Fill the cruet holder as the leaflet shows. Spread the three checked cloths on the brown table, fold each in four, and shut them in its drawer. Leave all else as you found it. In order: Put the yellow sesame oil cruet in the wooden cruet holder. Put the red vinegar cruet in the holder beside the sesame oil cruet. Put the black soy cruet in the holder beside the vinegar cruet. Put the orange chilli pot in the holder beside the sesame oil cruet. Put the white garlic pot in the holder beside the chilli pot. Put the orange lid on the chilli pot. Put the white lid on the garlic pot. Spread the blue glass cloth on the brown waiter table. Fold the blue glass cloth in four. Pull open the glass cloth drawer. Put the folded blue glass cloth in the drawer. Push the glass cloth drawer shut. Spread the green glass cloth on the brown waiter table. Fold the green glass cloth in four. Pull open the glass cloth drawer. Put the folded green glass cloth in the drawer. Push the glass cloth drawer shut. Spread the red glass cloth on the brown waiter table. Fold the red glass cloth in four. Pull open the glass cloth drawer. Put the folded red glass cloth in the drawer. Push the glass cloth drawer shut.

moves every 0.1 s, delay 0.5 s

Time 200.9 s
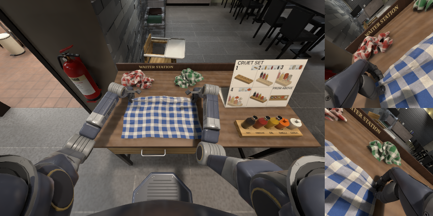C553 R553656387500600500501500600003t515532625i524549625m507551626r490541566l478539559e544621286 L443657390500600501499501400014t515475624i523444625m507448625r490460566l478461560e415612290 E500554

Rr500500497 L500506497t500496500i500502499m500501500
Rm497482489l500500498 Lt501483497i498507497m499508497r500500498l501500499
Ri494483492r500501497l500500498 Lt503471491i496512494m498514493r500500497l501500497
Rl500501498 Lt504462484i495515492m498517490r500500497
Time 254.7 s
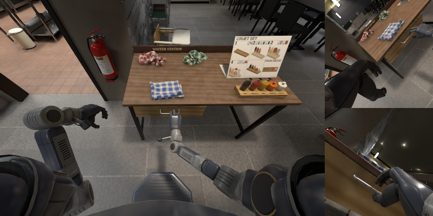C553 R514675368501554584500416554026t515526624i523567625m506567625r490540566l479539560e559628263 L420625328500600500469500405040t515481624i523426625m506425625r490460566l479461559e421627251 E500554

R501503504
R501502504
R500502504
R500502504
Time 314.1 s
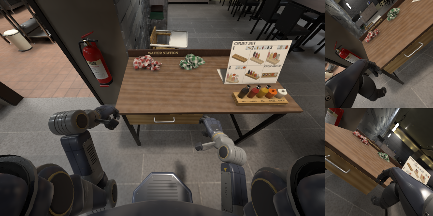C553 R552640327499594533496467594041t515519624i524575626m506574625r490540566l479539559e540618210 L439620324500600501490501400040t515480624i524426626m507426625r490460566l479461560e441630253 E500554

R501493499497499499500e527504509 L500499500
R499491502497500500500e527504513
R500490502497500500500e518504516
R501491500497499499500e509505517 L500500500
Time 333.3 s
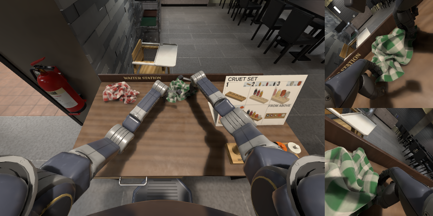C553 R551656409500600500531500595036t515522624i524572625m506572625r490540566l478539560e568596309 L501656390500600500484500401032t515477624i524430625m506430625r490460566l479461559e452611299 E500554

R500501499 L500502499
L500502499i499500500
R499501499 L499502499
L499502498
R500501499 L499502498m500500499
hold
Li501500500
hold
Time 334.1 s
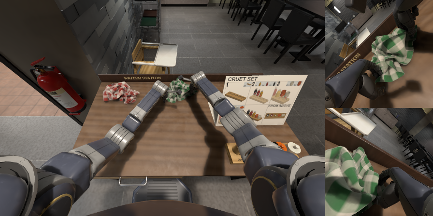C553 R551656409500600500531500595036t515522624i524572625m506572625r490540566l478539560e567597309 L501656390500600500484500401032t515477624i524430625m506429626r490460566l479461559e453611299 E500554

L500502499
Rm501501500
Rt500505500i500495500m500495500 Lt500494500i500505500m500504500
hold
R499502498t500505500i500495500m500495500 Lt500495500i500505500m500504501
Rt500505500i500495500m500495500 L499502498t500495500i500505500m500504501
R500502498t501505500i500495500m500495500 Lt500496500i500505500m500505500
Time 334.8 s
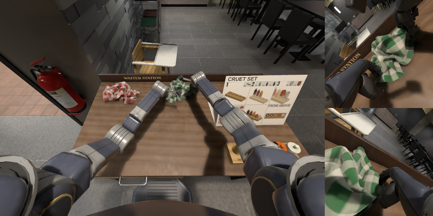C553 R551657409500600500531500595036t515521624i524572625m506572625r490540566l478539560e567596309 L501657390500600500484501401032t515477624i524430625m506429625r490460566l479461559e453611299 E500554

Rt501505500i500494500m500495500 Lt500496500i500505500m500506500
Rt501505500i500494500m500495500 Lt500495500i500506500m500506500
R500503499t500505500i500494500m500495500 L499503499t500495500i500506500m500505500
Rt500506500i500494500m500495500 L499504499t500495500i500506500m500506500
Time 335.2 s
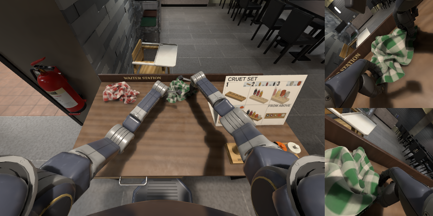C553 R551657409500600500531500595027t514525624i524567626m506567625r490540566l478539560e567596309 L501657391500600501484501401022t515471625i524434625m506434625r490460566l479461559e453611299 E500554

Rt500506500i500494500m500495500 L499504498t500495500i500507500m500506500
Rt501507500i500493500m500495500 L499505497t500495500i500507500m500506500
Rt501507499i500493499m500495500 Lt500494500i500508499m500507499
R501503498t501508499i500492498m500494500 L499506498i499502499m500507499
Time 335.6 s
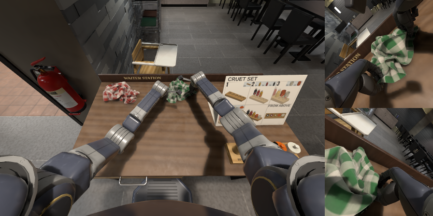C553 R551657409500600500531500595017t515529625i524561626m506561625r490540566l478539560e567597309 L501656391500600501484501401012t515466625i524439626m506440626r490460566l479461559e453611299 E500554

Rt500507499m500494499 Lt501486495i498508497m499507496
Rt500506500m500495500 Lt502471489i496514495m498513493r500500497l500500498
R500503499t501510497i498495498m499495498l500500499 Lt505459480i495518491m498518488l501500497
Rt502524490i495489495m498488493r500500497l501500497 Lt506458479i494518492m499519489r500500497
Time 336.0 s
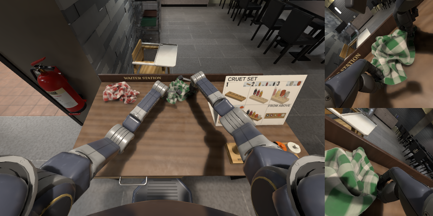C553 R551657410500600500531500595004t515535625i524553627m506554626r490540566l478539560e567596309 L501656391501600501484501401002t515463626i525446627m507446627r490460566l479461559e453611300 E500554

Rt504536482i493485493m498482489 Lr500500497l501499497
Rt505536481i494485493m497482489r500500497l501501497 L498505498i494518491r500500497
R500504498r500500497l501500497 Lr500500497l500500498
Rr500500497l500500498 L499504498t507459479i494516492r500500497l500500498
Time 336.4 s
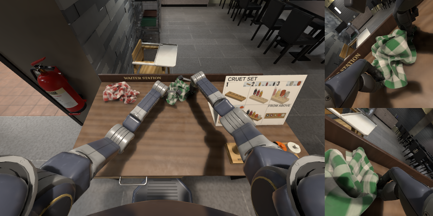C553 R551656410500600500531500595000t515538626i525548625m507550627r490540566l478539560e567596309 L502657391501600501484501401000t514464626i524451625m505449626r490460564l478461558e453611300 E500554

R501504498t506536481r500500497l500500498 Ll500500498
Rm498482489r500500497l500500498 Lr500499498l500499498
Rl500501498
Rr500501498l500501498 L498505499r500499499l500499499
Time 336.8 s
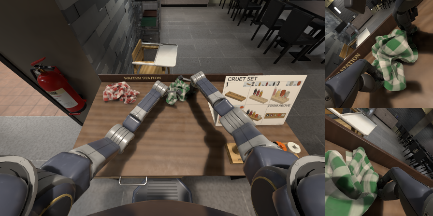C553 R551657410500600500531500595000t514541625i523543623m506549626r490540563l479540556e567596310 L502657391501600501484501401000t513463626i524453625m506450626r490460561l479460555e453611300 E500554

Lr499499499l500499499
Rr499501499l500501499 L499505498
Rr499501499l500501499 Lr500499499
Lr500499499
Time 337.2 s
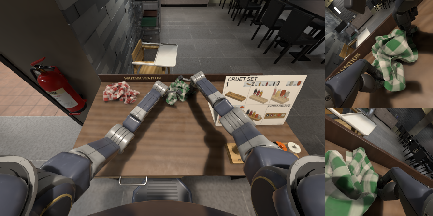C553 R551657410501600500531500595000t514541625i523543623m506549626r490540559l479540554e567596310 L502657391500600501484501401000t513463626i524453625m506450626r490460558l479460553e453611300 E500554

Rr500501499 Lr500498499
Rr500501499
Rr500502499
hold
L498505498
R501500497 L497502498
R500496496 L495497497499499501500
R499489495500499500500 L494490495
R499481494 L492483494500498500500
R499476493500498500500 L491477494
R498475493 L491474494500498500500
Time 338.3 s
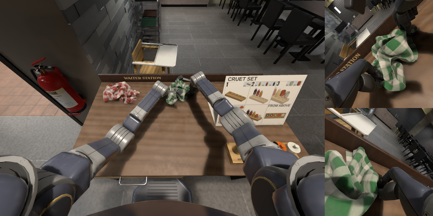C553 R551657410501600500531500595000t514541625i523544623m506549626r490543556l478542551e567596310 L502657391500600501484501401000t513463626i524453625m506450626r490457556l478458551e453611300 E500554

R498476493500499500500t505530483 L490475494
R498476492500498500500 L489476495500498500500
R498476491t500496501i500505501m501505501r500499501l500500501 L488477494501498500500
R497476490500499500500r500498505l501499504 L486478494502498500500
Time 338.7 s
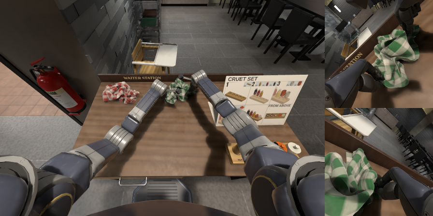C553 R551652407500600500530500595000t514546623i524545624m506546624r490543556l478542551e569597307 L499653389500600500486500401000t513461625i524453625m506449626r490457556l478458551e451612298 E500554

R496477489501498500500r500498506l501498506 L484479494503499500500
R496478488502497500500t502520491i496490496m499491495r500500499l501500500e510499496 L484479494504499500500
R496479487504497500500t501517493i497491497m499492496r500501497e511501494 L483479494505498500500
R496479486505497499500t500506498i499496499m499498499 L483480495505498500500
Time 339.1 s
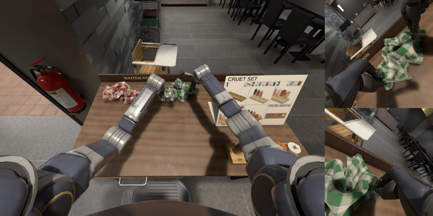C553 R550642405500600500527500596000t515546623i524545624m506546624r490543556l478542551e573597306 L495642387500600500489500401000t513461625i524453625m506449626r490457556l478458551e449613298 E500554

R496480485505497499500t500498500i500499500m499502501r500501498l500500498 L483480495504499500500
R495480484505496499500m499503501r500500501l500500501 L483480494504499500500
R495480484505496499500t500499499r500499503l500499502 L482480494504498500500
R495481483504497499500t500501499i499498499m500501500l500499503 L482480494504499500500
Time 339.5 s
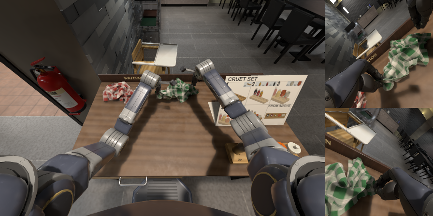C553 R549632401500600502524498597000t516545623i524551625m507548625r490541560l479540555e577597304 L488632385500600505491505401000t513461625i524453625m506449626r490457556l478458551e447614296 E500554

R495481483504497500500 L482480495505499500500
R495480483505496500500 L483480495505498500500
R495480484505496499500e508501494 L483480494504498499500
R495481484505497499500 L483480494504499499500
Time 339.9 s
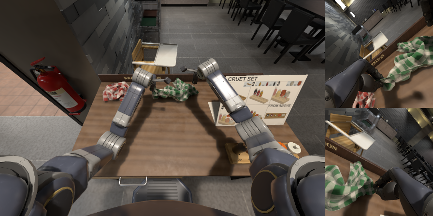C553 R547623395501599510519490598000t516544623i525551626m505549625r490542557l479541552e581599300 L481623383500599512494512401000t513461625i524453625m506449626r490457556l478458551e444616294 E500554

R496480483505497499500 L482480494504499500500
R495481483505497499500 L483481495505498500500
R495483486504497499500 L485483495504499500500
R496486489503497499500 L488486496503499500500
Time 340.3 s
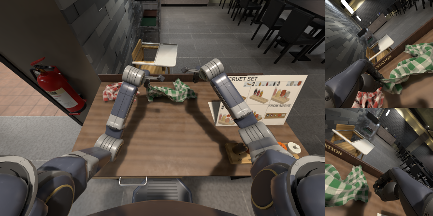C553 R546615389501599516515484598000t516544623i525551626m505549625r490541560l478540555e584602296 L474616382500598518495518402000t513461625i524453625m506449626r490457556l478458551e441617292 E500554

R498490492502498500500 L492489497502499500500
R499494494501499500500 L495493498
L497497499501500500500
hold
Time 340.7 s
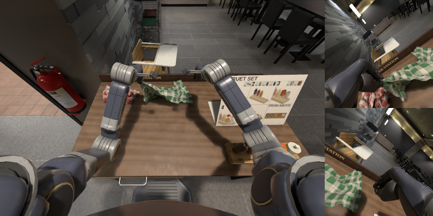C553 R543605382502597526509474596000t516544623i525551626m505549625r490541560l478540555e586602293 L466606380500597526498526403000t513461625i524453625m506449626r490457556l478458551e439617292 E500554

hold
R499499499
Rt500501499
hold
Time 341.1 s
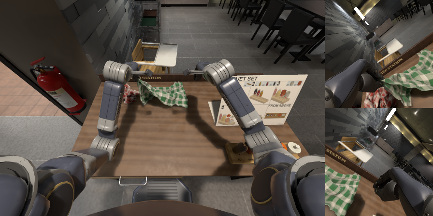C553 R542601379502596529506471596000t516544623i525551626m505549625r490541560l478540555e587603292 L462601379500596528499528404000t513461625i524453625m506449626r490457556l478458551e438617293 E500554

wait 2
Rt500501500
L500499500 B499501500
L502499501 B498502500
L503499502 B497503500
L504499503 B495504500
L505499505 B494506500
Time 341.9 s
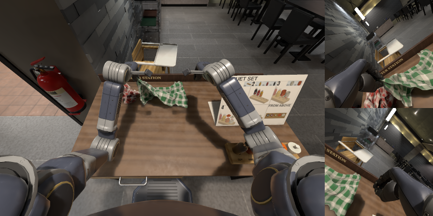C553 R542601378502596529506471596000t516544622i525551626m505549625r490541560l478540555e587603292 L462601379500596529499529404000t513461625i524453625m506449626r490457556l478458551e438617292 E500554

L506499506 B493507500
Ri500499500 L507499507 B492508500
L508500508 B490508500
L509499508 B490509500
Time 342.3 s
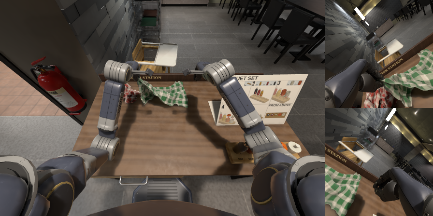C553 R542601378502596529506471596000t516544623i525551626m505549625r490541560l478540555e587603292 L463601380500596529499529404000t513461625i524453625m506449626r490457556l478458551e438617293 E500554

L510499509 B490510501
L510499510 B489511501
L510500511 B488511500
Ri499498499 L510499510 B488511500
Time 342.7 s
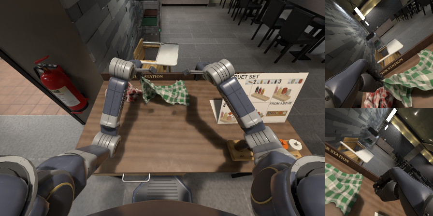C553 R542601378502596529506471596000t516544623i525552626m505549625r490541560l478540555e587603292 L466601383500596529499529404000t513461625i524453625m506449626r490457556l478458551e439615295 E500554

L511498509 B489510500
L511499510 B489510500
L511500511 B489510500
L509499510e501492508 B489510501
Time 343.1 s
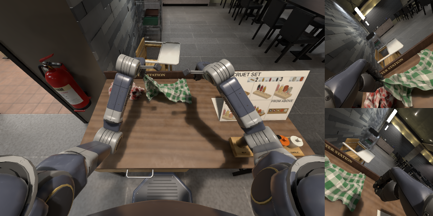C553 R542601378502596529506471596000t516544623i525551626m505549625r490541560l478540555e588603293 L471601388500596529499529404000t513461625i524453625m506449626r490457556l478458551e442613299 E500554

L508499508 B490510501
L507499507 B491509500
L508499507 B491508500
L508499507 B492507500
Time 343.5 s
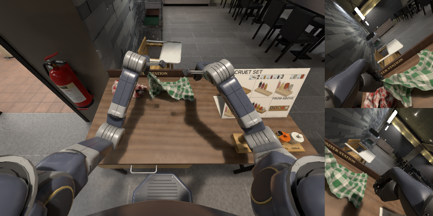C553 R542601378502596529506471596000t516544623i525551626m505549625r490541560l478540555e588603293 L476601393500596529499529404000t513461625i524453625m506449626r490457556l478458551e444610302 E500554

L506500505 B494506500
L504499503 B495504500
L503499503 B496503500
L502499501 B498502500
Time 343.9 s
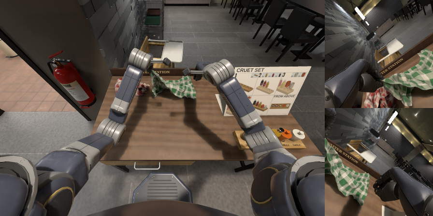C553 R542601378502596529506471596000t516544623i525551626m505549625r490541560l478540555e588603293 L480601398500596529499529404000t513461625i524453625m506449626r490457556l478458551e445607305 E500554

L501499500
hold
hold
hold
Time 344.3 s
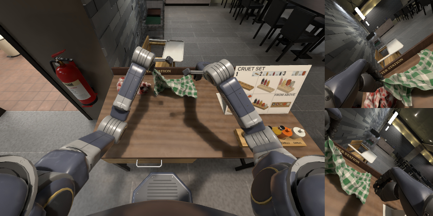C553 R542601378502596529506471596000t516544623i525551626m505549625r490541560l478540555e588603292 L482601400500596529499529404000t513461625i524453625m506449626r490457556l478458551e447605307 E500554

hold
R501505502499500500500t500499500i499500500m499502501
R504512506497500500500t500491501i502507501m500510502r500500502l501500502
R507520511495500500500t500480501i501517501m500520502r500498503l501499504
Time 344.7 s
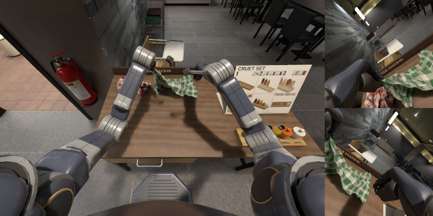C553 R542601378502596529506471596000t516544623i525551626m505549625r490541560l478540555e587603292 L483601401500596529499529404000t513461625i524453625m506449626r490457556l478458551e447604307 E500554

R509526516494500500500t500477501i501520500m501521500r500498504l500499504
R511532519493500501500i500516499r500499503l500500502
R513536521492500501500t499493500i498508499l500500501
R514537521492500500500r500501501e497495508
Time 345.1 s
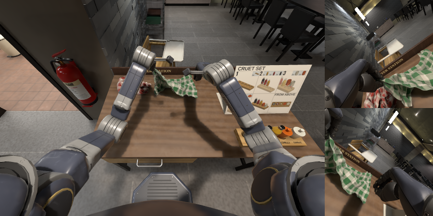C553 R543603379502596528506472596000t516543623i525552626m505550625r490541560l478540555e587603292 L483601401500596529499529404000t513461625i524453625m506449626r490457556l478458551e447604307 E500554

R513537521492500500500i499500500e497492511
R512537521492500500500r500500501
R511537520492500501500t500501501i500499500
R508539516495500501500
